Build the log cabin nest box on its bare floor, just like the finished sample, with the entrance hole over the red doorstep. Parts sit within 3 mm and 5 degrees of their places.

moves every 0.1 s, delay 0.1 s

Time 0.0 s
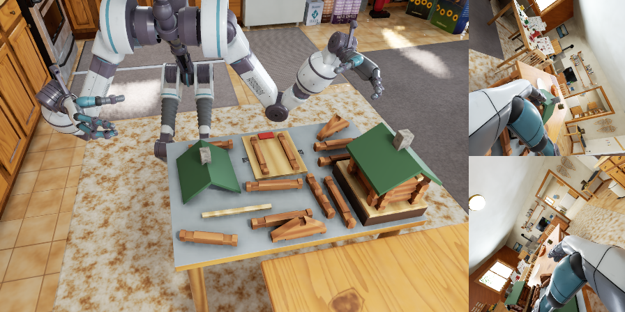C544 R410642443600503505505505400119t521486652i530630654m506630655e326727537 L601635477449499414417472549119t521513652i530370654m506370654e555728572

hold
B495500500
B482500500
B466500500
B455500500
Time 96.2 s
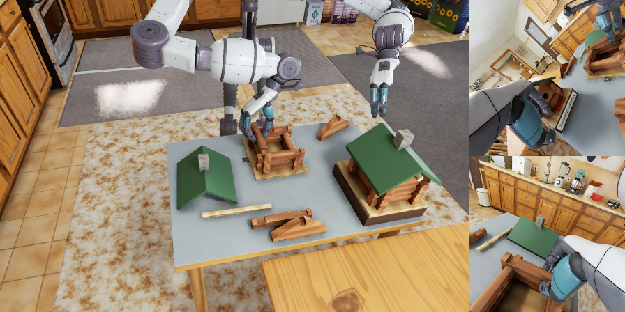C544 R521683466509597478403504478022t521537653i530579654m506579654e434611491 L625662475514594469541523588036t522470653i530414654m505414654e678634617

R500493499t500498500i500502500m500503500
R500487499t500496500i500504500m500504500
R500479496500498501500e499482496
R501474491500494502500i500502500e501471493
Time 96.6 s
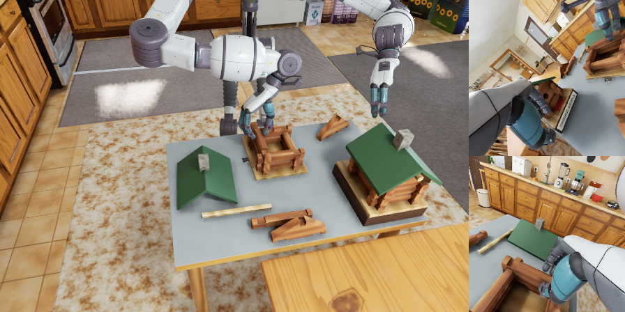C544 R521678465509597478403504477028t521534653i530582654m506583654e434609491 L625662475514594469541523588036t522470653i530414654m505414654e678634617

R503478481499489504500e503459492
R503489473500485506500t500499500e506458493
R503495468500483506500e504467496
R503500468500482506500e501480498
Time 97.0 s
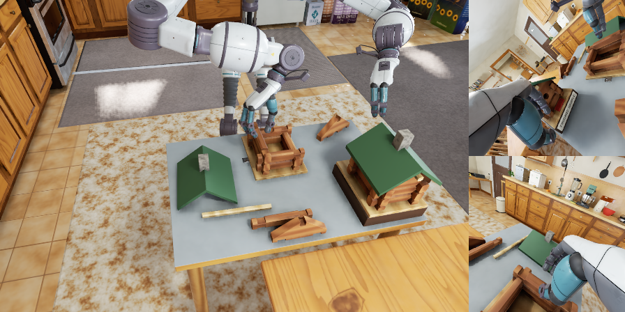C544 R522671456506598479408497460030t521533653i530584654m506584654e435593488 L625662475514594469541523588036t522470653i530414654m505414654e678634617

R503500468499482506500t500499501i500501500e500484499
R503499469499482506500e500485499
R503499469498482505500e499486500
R503501469498482505500e499488500
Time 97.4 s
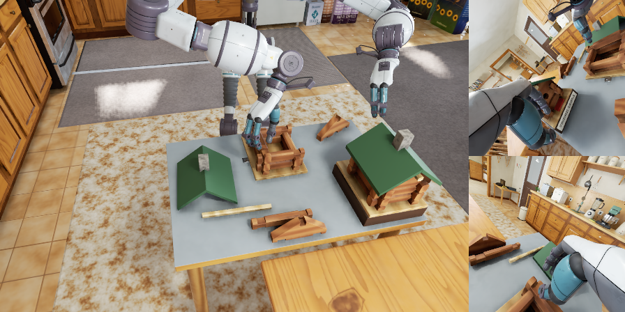C544 R523671442502598480423489437032t521531653i530584654m506584654e437585487 L625662475514594469541523588036t522470653i530414654m505414654e678634617

R503499468499483505500e497493501
R503501470499483506500e495499501
R503500469498482505500e495496501
R503501469499482505500e496494501
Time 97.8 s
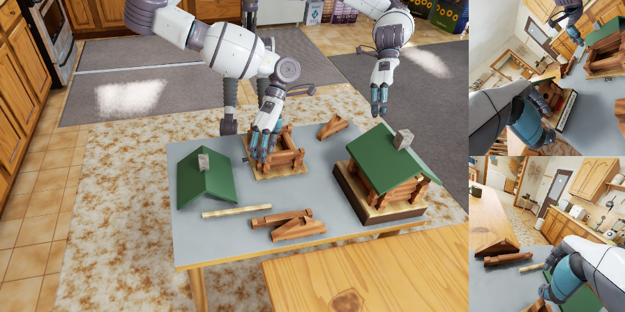C544 R524671428498598479444482419032t521532654i530584654m506584654e436582487 L625662475514594469541523588036t522470653i530414654m505414654e678634617

R502499468499482505500e497492501
R502500469498482505500e497493501
R502502470498482505500e497495501
R503500469499482505500e500495500
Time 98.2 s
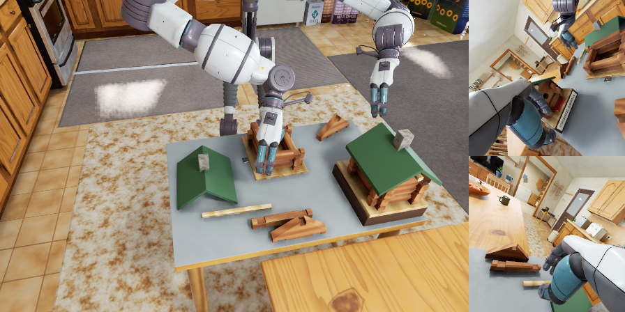C544 R525671414495597477469477408032t521532654i530584654m506584654e436578487 L625662475514594469541523588036t522470653i530414654m505414654e678634617

R503502468499482506500e500497500
R503504469499482505500
R503508470499482505500
R502514471498483505500e505505499
